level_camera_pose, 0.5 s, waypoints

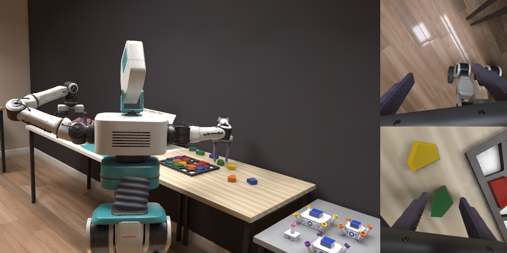R 235 621 2129, 1 100 1, -99 1 -14, 67. L -623 429 1789, 0 100 0, 92 0 40, 128. Base. Camera 656, 1 19 98, 100 -5 0
R559655782501600501401501486067 L344607697500600500592500540128 B500500500

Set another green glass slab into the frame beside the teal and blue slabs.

R559657782501600501401501486037
